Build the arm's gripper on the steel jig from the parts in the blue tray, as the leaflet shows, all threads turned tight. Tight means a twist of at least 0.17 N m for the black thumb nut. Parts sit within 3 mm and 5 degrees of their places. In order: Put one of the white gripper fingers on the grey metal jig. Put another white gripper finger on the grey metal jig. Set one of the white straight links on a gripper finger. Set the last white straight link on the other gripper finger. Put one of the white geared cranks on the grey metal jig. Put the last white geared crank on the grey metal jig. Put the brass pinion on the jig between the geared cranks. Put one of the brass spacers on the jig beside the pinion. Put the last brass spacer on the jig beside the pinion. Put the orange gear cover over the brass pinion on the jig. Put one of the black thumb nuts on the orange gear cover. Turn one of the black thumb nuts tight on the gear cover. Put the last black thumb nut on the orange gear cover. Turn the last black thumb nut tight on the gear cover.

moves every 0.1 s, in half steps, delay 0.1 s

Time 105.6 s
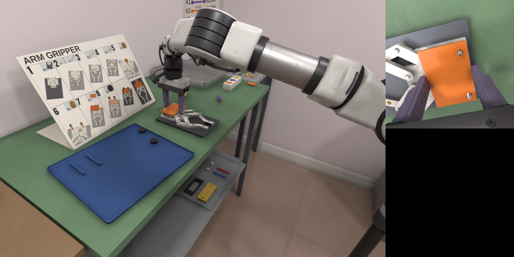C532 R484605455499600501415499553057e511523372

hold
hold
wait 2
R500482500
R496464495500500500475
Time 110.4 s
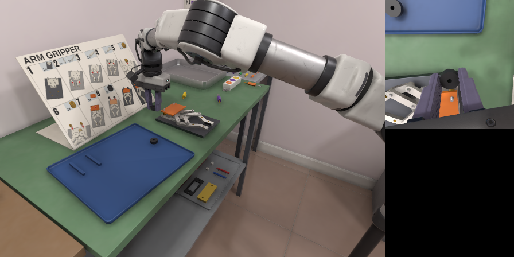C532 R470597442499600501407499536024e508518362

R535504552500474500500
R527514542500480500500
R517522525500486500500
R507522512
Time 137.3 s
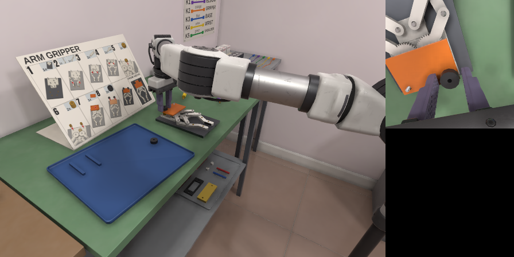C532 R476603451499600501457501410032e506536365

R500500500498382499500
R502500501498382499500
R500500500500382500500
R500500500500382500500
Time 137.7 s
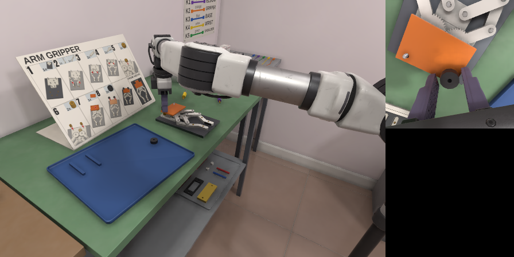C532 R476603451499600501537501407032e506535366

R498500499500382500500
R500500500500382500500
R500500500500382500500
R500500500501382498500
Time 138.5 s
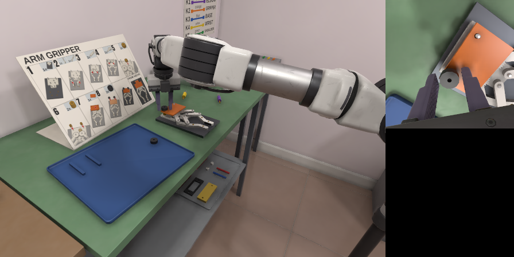C532 R476603451499600501590500543032e507532366

R498500499500382500500
R500500500500382500500
R502500501501382498500
R500500500498382499500
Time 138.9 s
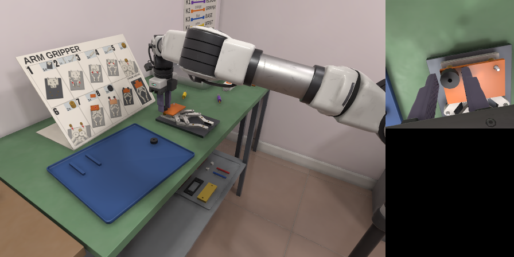C532 R476603451499600501530499595032e508528367

R500500500498382499500
R500500500500382500500
R500500500500382500500
R498500499500382500500
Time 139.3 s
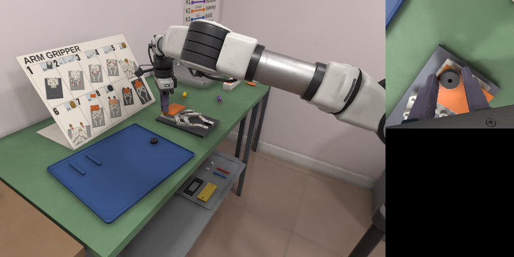C532 R476603451499600501450499587032e508526368

R500500500500388500500
R500500500500426500500
hold
hold
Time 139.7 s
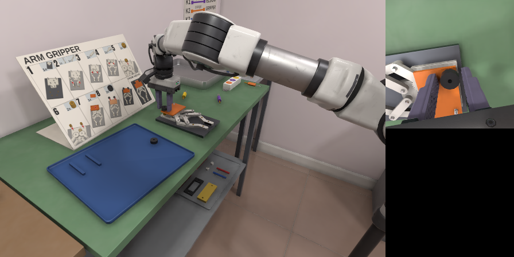C532 R476603451499600501409499541032e509524369

R498500499500500500468
hold
hold
hold
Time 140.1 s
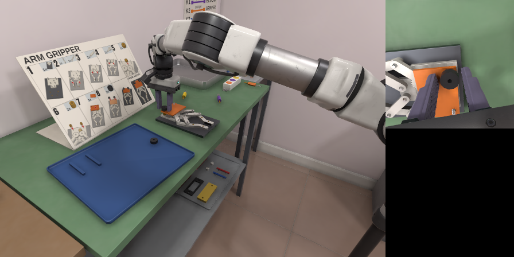C532 R476603451499600501409499540027e509524369

hold
hold
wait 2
R500500500500546500500
R500500500500592500500
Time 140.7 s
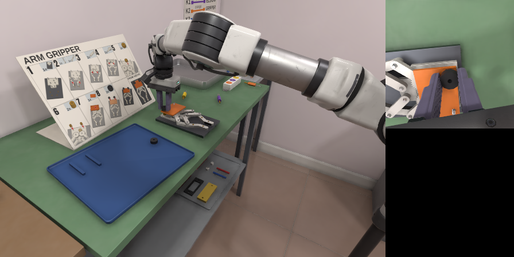C532 R476603451499600501409499542022e509524369

R500500500500616500500
R500500500500618500500
R501500503500618500500
R501500503500618500500
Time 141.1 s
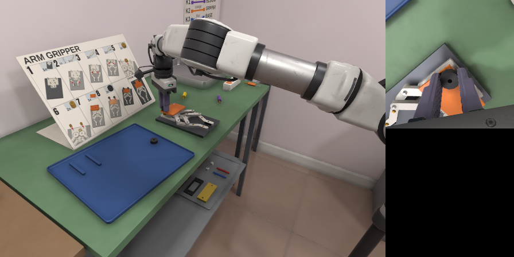C532 R476603451499600501466499594022e508527368

R501500503500618500500
R501500503502618501500
R501500503502618501500
R501500503502618501500
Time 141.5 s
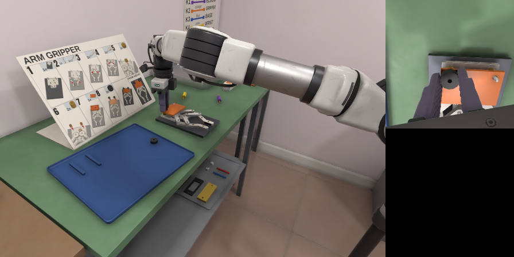C532 R476603451500600501545500589022e507530367

R501500503502618501500
R501500503502618501500
R502500504502618501500
R503500502502620501500
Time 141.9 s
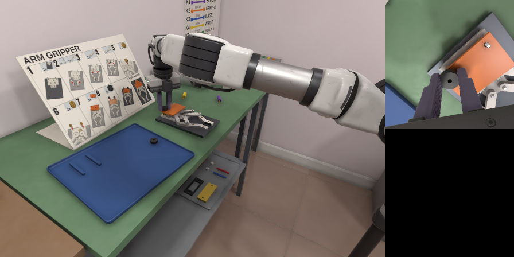C532 R476603451500600500596500528022e507533367

R503500502502620501500
R503500502502618501500
R503500502503618499500
R503500502503618499500
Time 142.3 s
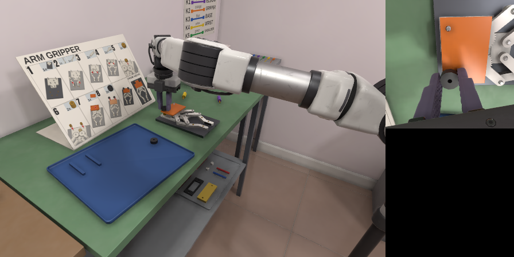C532 R476603451499600500586501449022e506535366

R503500502503618499500
R503500502502618501500
R503500502502620501500
R502500501501620498500
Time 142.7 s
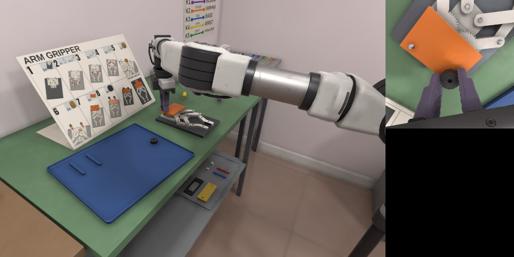C532 R476603451499600501521501402022e506536366

R502500501501620498500
R502500501501614498500
R502500501502588501500
R500500500500460500500
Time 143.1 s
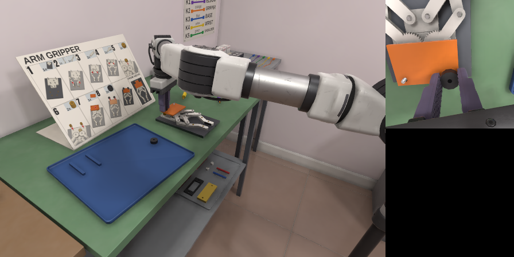C532 R476603451499600501446500416022e506538365

hold
hold
hold
hold
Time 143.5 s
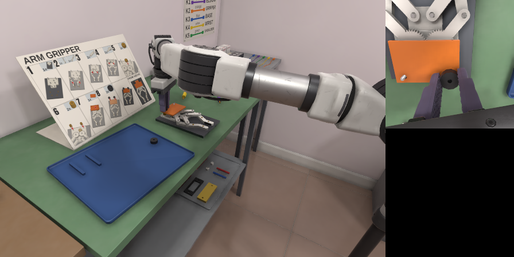C532 R476603451499600501468500405022e506537366

R500500500500512500500
R500500500500520500500
R500500500500518500500
R500500500500510500500
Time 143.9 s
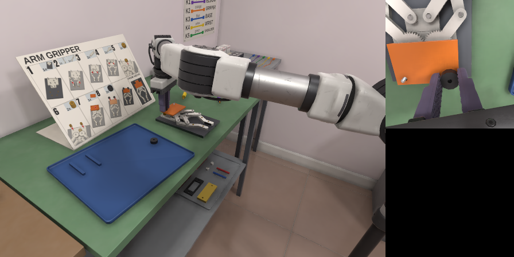C532 R476603451499600501460500408022e506537366

hold
hold
R500500500500502500510
hold
hold
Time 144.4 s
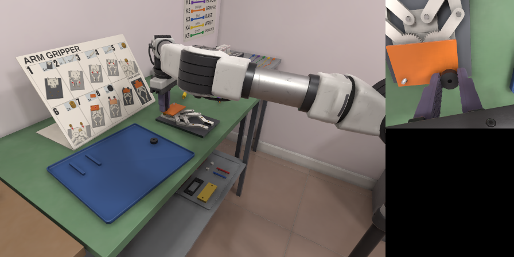C532 R476603451499600501459500409023e506537366

hold
hold
hold
R500486500500498500500
R499472497500494500508
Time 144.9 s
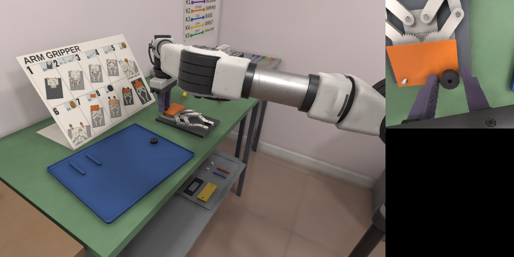C532 R476603451499600501459500409032e506537366

R499466490500484500500
R499474480500472500500
R495482471500464500500
R493488467500460500500
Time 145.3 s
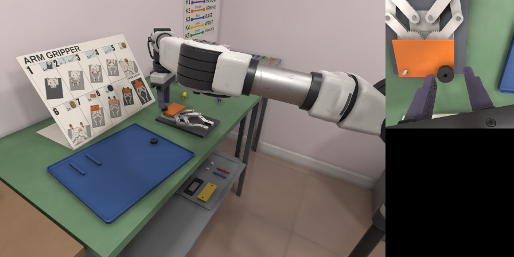C532 R476597448499600501475500403040e505533362

R496494466500458500500
R498498467498458499500
R496500466498460499500
R496500469500460500500
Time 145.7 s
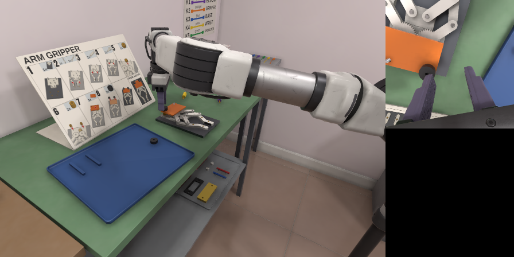C532 R475596441499600500504500400040e504532355

R496500469500460500500
R498502470500460500500
R496502469500460500500
R495504471500458500500
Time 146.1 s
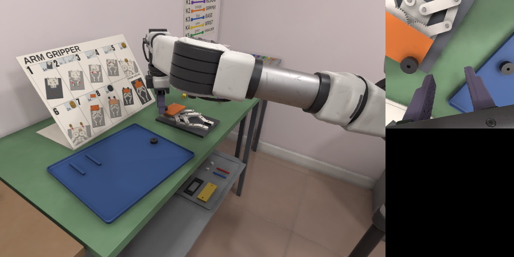C532 R474597435499600500532501405040e503530349

R497504472501458498500
R497504472500460500500
R498504470500460500500
R497504472500460500500
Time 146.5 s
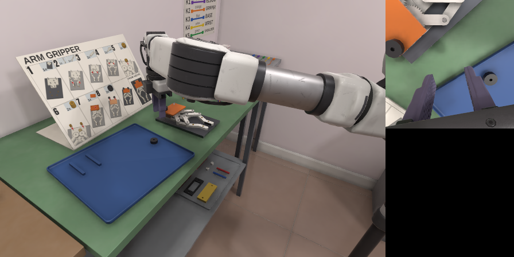C532 R474597429499600501557501418040e503529343

R495504471500458500500
R495504471500460500500
R498506470498460499500
R498506470498460499500
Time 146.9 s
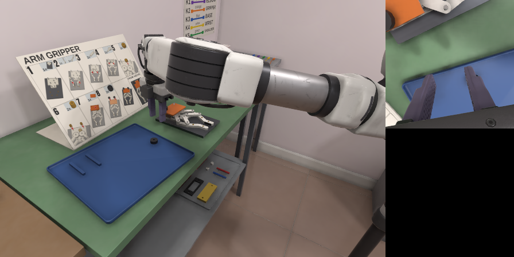C532 R473598423499600500578501438040e503528338

R497506472500458500500
R495508471500460500500
R496510469500460500500
R496512469500460500500
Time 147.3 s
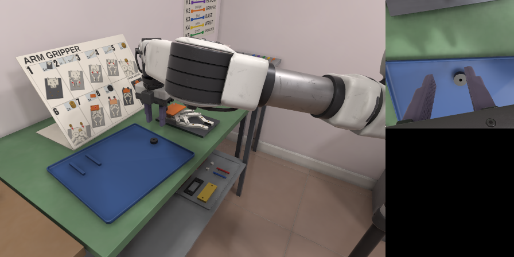C532 R472600417499600500593501462040e503527333

R496514469500460500500
R498516470500462500500
R498518475500468500500
R498518482500474500500
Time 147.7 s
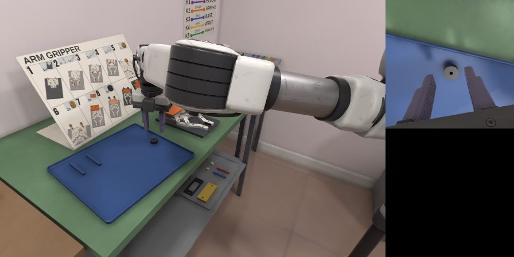C532 R472603411499600500599501488040e504527328

R499516490500480500500
R501514496500486500500
hold
R500504500500498500500
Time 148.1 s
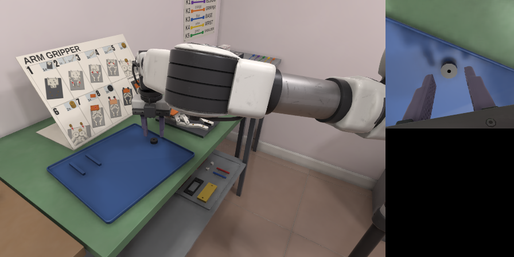C532 R472606410499600500600501498040e504528327

hold
R500500500
hold
R500504500
R500510500
R497520501
R497526501
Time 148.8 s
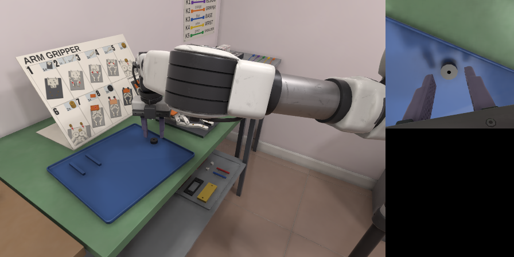C532 R471607410499600500600501498040e504529328

R500526500
R500520500
R500514500
hold
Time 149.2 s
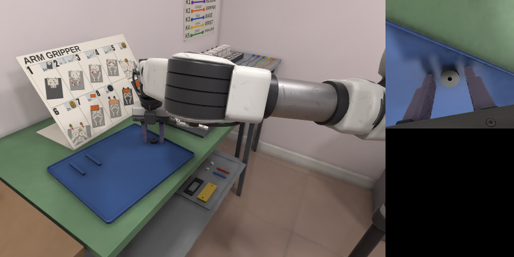C532 R471612410499600500600501498040e503531328

hold
hold
R500500500500500500460
hold
hold
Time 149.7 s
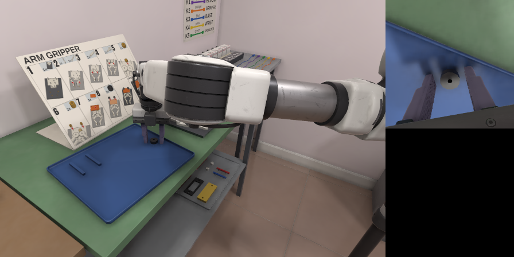C532 R471613410499600500600501498034e503531328

hold
hold
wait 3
R500480500
R501462503500498500500
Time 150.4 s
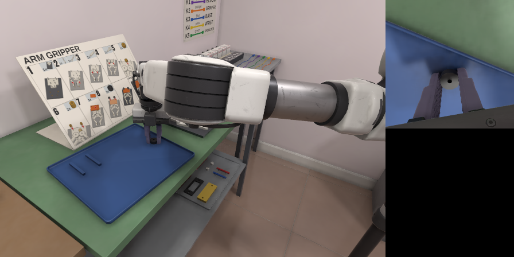C532 R471612410499600500600501498023e503531328

R502452511500482500500
R506458523500464500500
R507468536500452500500
R509476544500448500500
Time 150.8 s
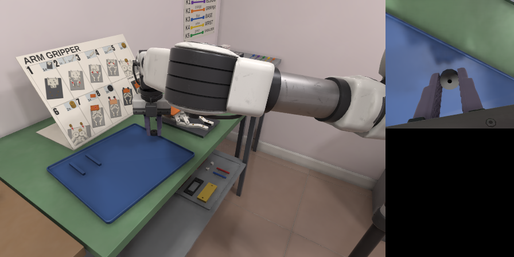C532 R472604413499600500599501515023e504526331

R510482547498446499500
R513486547498446499500
R509488544500444500500
R509490542500444500500
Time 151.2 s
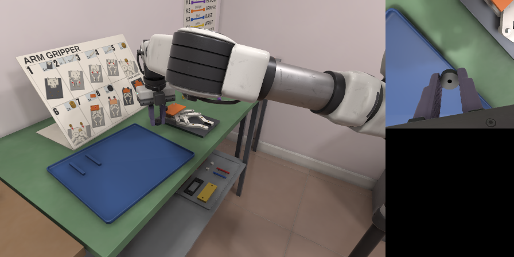C532 R474600422500600500587500550023e504524340

R509492542500444500500
R511494541499446502500
R511494541499446502500
R510492540500446500500
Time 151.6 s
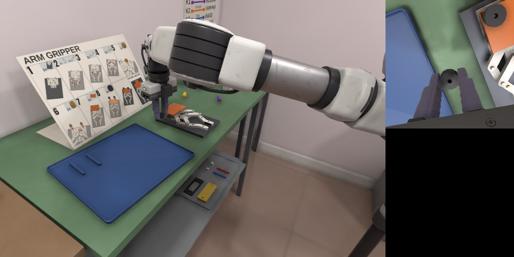C532 R476599430500600500561501579023e505523348

R509494542500444500500
R507494540500444500500
R510496540500446500500
R510494540502446501500
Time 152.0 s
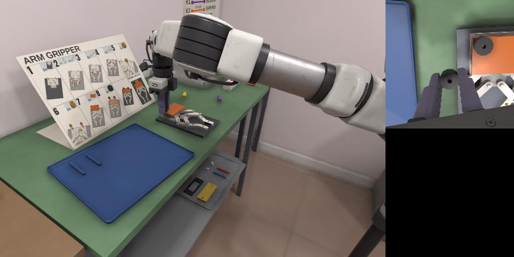C532 R478597439500600500526500596023e506522355

R511496541502446501500
R509496542500444500500
R509496542500444500500
R510496543500444500500
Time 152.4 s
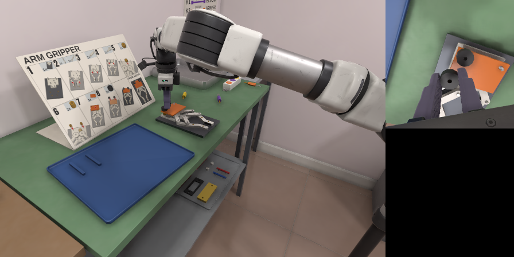C532 R480596447500600501488499599023e508522363

R511498545500446500500
R511500545500446500500
R511504548499446502500
R510506547499448502500
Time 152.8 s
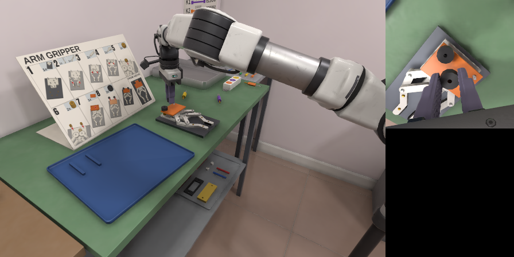C532 R482596456500600501452499588023e511523372

R510510543500456500500
R508516532502464501500
R506518520502474501500
R502518508500484500500
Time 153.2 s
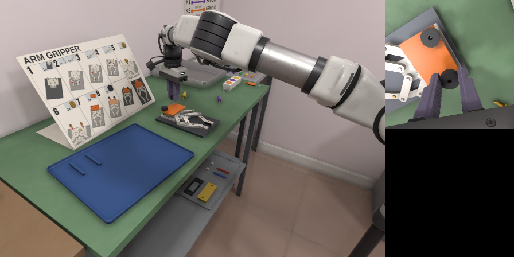C532 R484598464500600501428499570023e513525379

R499512502
R500506500500498500500
hold
hold
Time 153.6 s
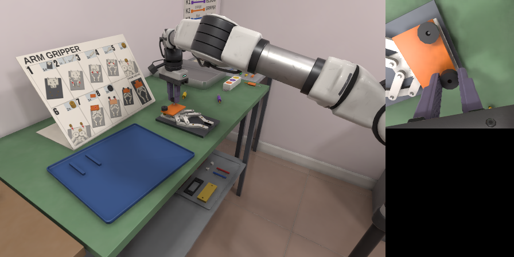C532 R484601464500600501425499566023e513526380

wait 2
R502504501
R502506501
R502510501499502502500
R500510500
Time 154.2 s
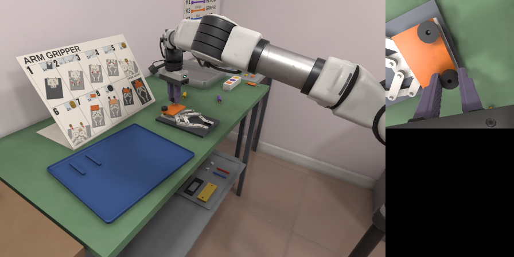C532 R484601464500600501425499566023e513526380

R500510500
R500506500
hold
R500502500
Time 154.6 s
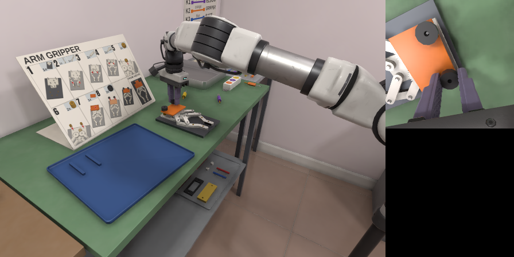C532 R484603464499600501426499567023e513527380

hold
hold
R500502500501542498500
R500502500501586498500
R500502500500610500500
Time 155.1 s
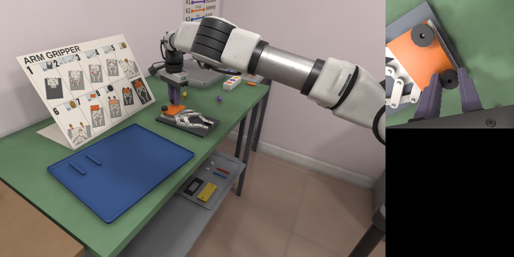C532 R484603464499600501447499585023e513528380

R500502500500612500500
R500502500500612500500
R500502500500612500500
R500502500500612500500
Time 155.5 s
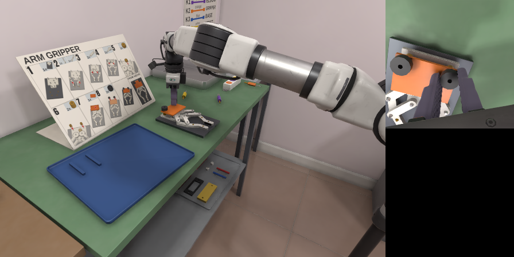C532 R484603464499600501521499598023e512530379

R502502501500612500500
R502502501500614500500
R502502501500614500500
R502502501500612500500
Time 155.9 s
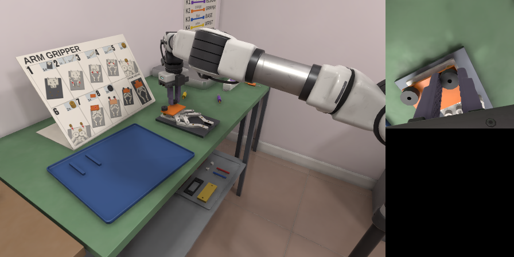C532 R484603464499600501584500554023e512532378

R502502501500612500500
R502502501500612500500
R502502501500612500500
R502502501500612500500
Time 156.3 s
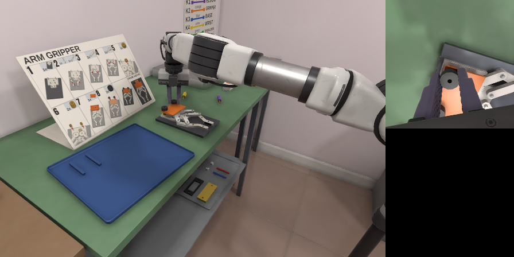C532 R484603464499600501598501480023e511534378

R502500501500612500500
R502500501500612500500
R502500501500612500500
R502500501500614500500
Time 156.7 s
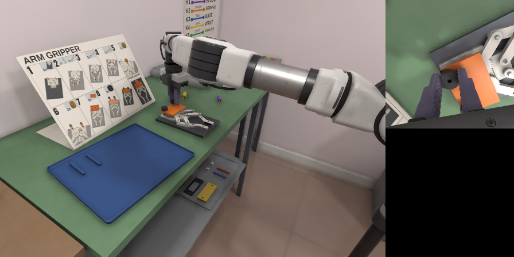C532 R484603464500600501556501417023e511536378

R502500501500614500500
R502500501502612501500
R502500501502612501500
R502500501500612500500
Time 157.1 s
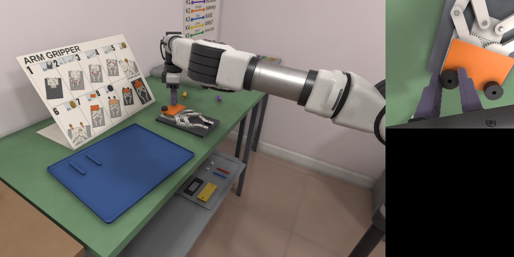C532 R484603464499600501481501402023e511537378

R502500501500612500500
R502500501500612500500
R502500501501606498510
R502500501501570498500
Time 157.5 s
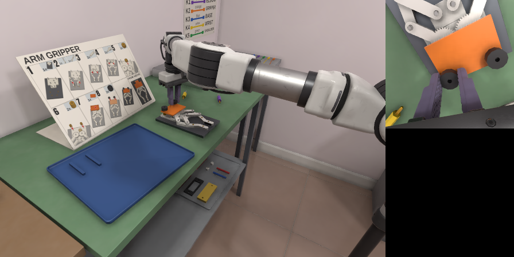C532 R484603464499600501418500443022e511538378

hold
hold
R502500501500500500500
hold
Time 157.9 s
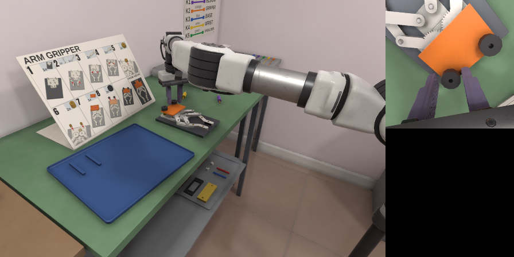C532 R485603465500600501411500454032e511539378

hold
hold
R500500500500454500500
R500500500500410500500
R500500500500386500500
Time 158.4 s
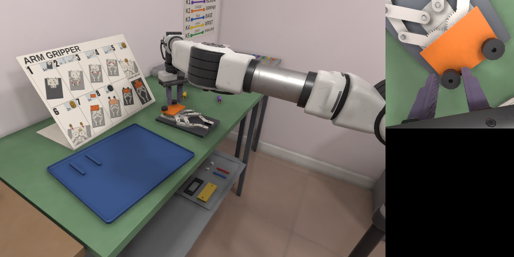C532 R485603464499600501428500430032e511538378

R500500500500384500500
R500500500500382500500e502486501
R500500500500384500500
R498498499500384500500
